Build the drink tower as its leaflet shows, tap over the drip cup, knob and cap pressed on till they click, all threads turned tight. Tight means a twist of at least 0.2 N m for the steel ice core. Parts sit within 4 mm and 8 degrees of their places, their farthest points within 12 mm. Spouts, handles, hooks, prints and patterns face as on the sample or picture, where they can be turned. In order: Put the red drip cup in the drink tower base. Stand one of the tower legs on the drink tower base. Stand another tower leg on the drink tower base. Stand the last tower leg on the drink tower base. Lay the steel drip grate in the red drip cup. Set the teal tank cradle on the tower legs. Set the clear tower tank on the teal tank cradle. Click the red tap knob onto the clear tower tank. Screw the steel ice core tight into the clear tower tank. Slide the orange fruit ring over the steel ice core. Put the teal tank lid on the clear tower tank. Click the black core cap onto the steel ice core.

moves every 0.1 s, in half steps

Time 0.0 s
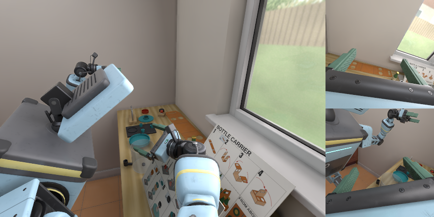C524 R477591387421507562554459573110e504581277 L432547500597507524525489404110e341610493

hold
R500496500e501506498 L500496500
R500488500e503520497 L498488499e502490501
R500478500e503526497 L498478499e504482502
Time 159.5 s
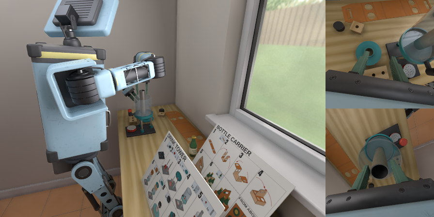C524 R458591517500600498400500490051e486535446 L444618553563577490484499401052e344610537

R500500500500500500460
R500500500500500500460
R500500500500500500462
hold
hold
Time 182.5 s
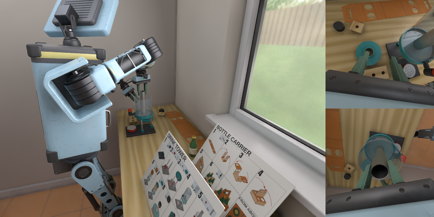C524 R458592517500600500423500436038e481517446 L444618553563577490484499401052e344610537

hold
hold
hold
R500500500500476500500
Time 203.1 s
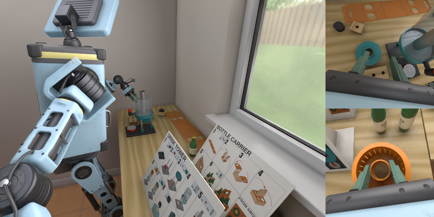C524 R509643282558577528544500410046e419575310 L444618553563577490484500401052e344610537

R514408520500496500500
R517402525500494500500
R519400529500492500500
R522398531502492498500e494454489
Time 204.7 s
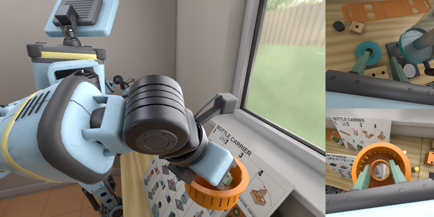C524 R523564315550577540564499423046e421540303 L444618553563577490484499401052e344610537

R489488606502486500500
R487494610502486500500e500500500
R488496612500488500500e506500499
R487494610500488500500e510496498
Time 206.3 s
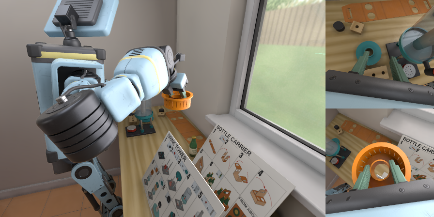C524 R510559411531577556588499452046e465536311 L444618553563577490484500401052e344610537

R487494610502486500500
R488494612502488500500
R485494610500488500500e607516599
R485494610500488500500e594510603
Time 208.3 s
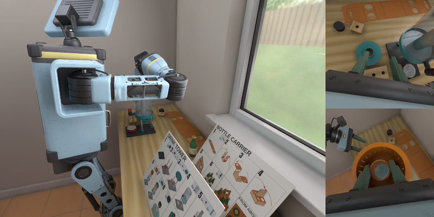C524 R465572514497577564600499506046e507549415 L444618553563577490484500401052e344610537

R464516537500492500500
R480510522500494500500
R490504510
hold
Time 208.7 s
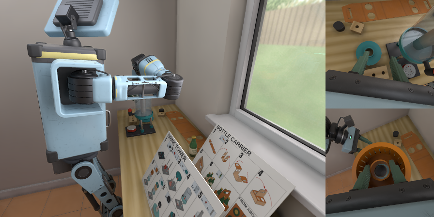C524 R459575520494577564599499511046e504551421 L444618553563577490484500401052e344610537

hold
hold
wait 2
R502502502
hold
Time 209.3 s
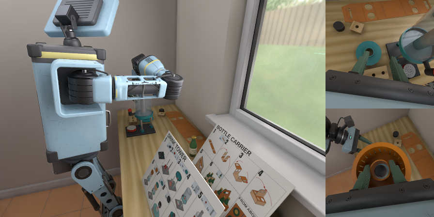C524 R459575520494577564599499511046e504551421 L444618553563577490484499401052e344610537

R502502500
hold
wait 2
R498504500
R496508503500500502500
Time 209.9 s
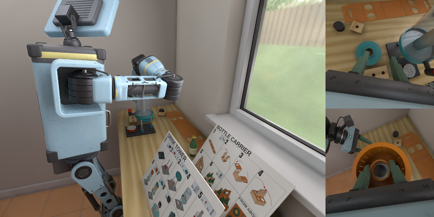C524 R459576520494577564599499511046e504551421 L444618553563577490484499401052e344610537

R494510503
R494510503
R494512501
R498512500
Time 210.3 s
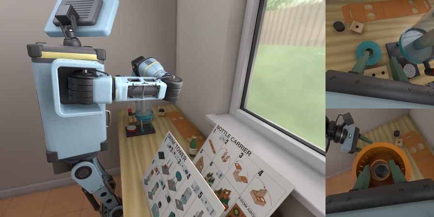C524 R458578520493577564599500511046e504553422 L444618553563577490484499401052e344610537

R500512500
R500510500
R500510500
R500512500
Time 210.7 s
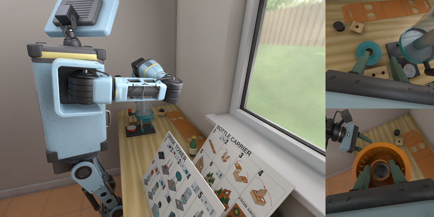C524 R458581520493577564599500511046e503554421 L444618553563577490484499401052e344610537

R500510500
hold
hold
R500522498498500502500e499504496
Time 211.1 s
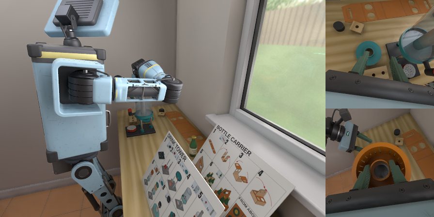C524 R458582520493577564599500511046e503555421 L444618553563577490484500401052e344610537

R502542498
R502552500
R502552500
R500550500
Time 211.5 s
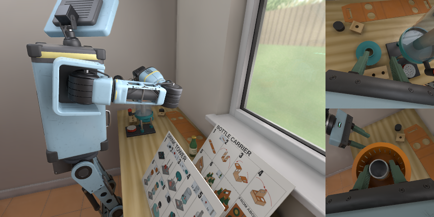C524 R458593520492577563599501511046e503560420 L444618553563577490484499401052e344610537

R500546500
R500530500
hold
hold
hold
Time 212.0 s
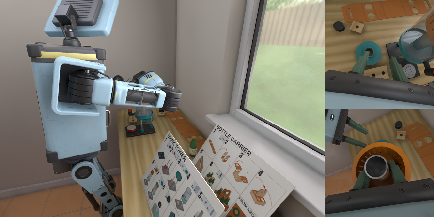C524 R458598520493577563599501511046e502564419 L444618553563577490484500401052e344610537

hold
R500504500
R500510500500500498500
R500512498
R500512498
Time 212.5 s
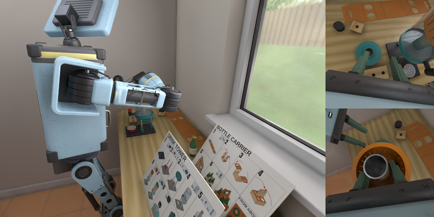C524 R458600520493577563599500511046e502565419 L444618553563577490484499401052e344610537

R500512500
R500518500
R500496500
hold
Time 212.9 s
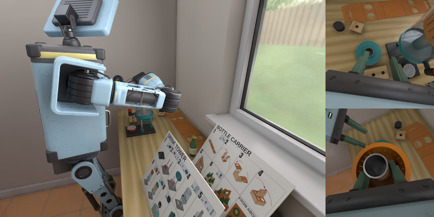C524 R458600520493577564599500511046e502565419 L444618553563577490484499401052e344610537

hold
hold
hold
hold
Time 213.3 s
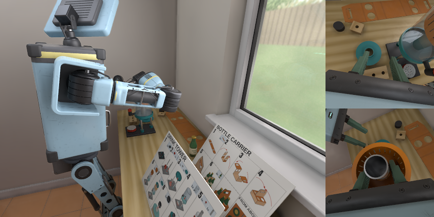C524 R458599520493577563599500511046e502565419 L444618553563577490484500401052e344610537

R502498500500500500510
R502498500500500500508
R500498500
hold
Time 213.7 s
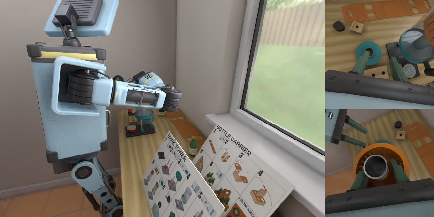C524 R459599520493577563599500511054e502564419 L444618553563577490484500401052e344610537

R500496498 L501502504500500500524
R501492494 L503510508502502498500
R501482486 L505530515502504498500
R503468473 L507558527500506500500
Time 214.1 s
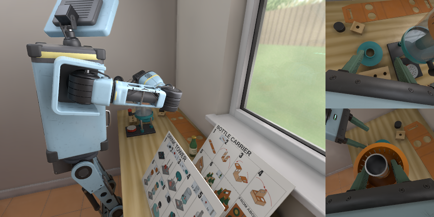C524 R459597518493577563599500511054e503563418 L445621555564576489483500401076e344610537

R507458462500502500500 L510576535500508500500
R514456453500504500500 L511582537500508500500
R525460445500508502500 L508570533500506500500e513506494
R541468434500516500500 L506548523502504498500
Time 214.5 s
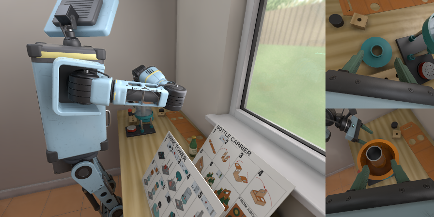C524 R462588508495577564600500507054e507559409 L447637563563576485477500403076e345611536

R555478423500522500500 L504528511
R564488417500526502500e520490409 L500514502500502500500
R572490414500528502500e515488402
R572490414500528500500e507488401
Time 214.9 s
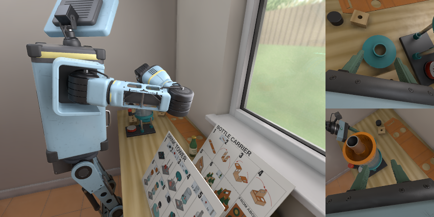C524 R476584491507576564599501489054e511557390 L447641564563576485476500403076e346612536

R569490419500528500500
R562492426500524500500
R548496441500520500500
R534496461500514500500
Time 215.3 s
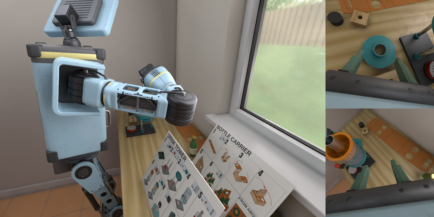C524 R489582475518576562596501471054e510555371 L447641564563576485476500403076e346612536

R519498480 L500500502
R507498493498502500500
hold
hold
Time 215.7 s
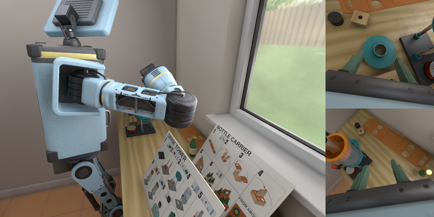C524 R491582472520577561595501468054e509554368 L447641564563576485476500403076e346611536

hold
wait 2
R500502500 L500504498
R500504500
hold
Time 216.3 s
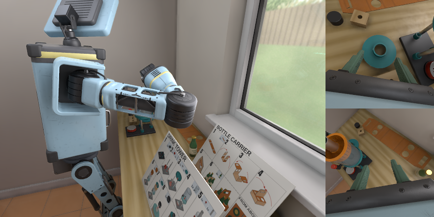C524 R491582472520577561595501468054e509555368 L447642564563576485476500403076e346612536

hold
L502506500
L508512497
L515520495
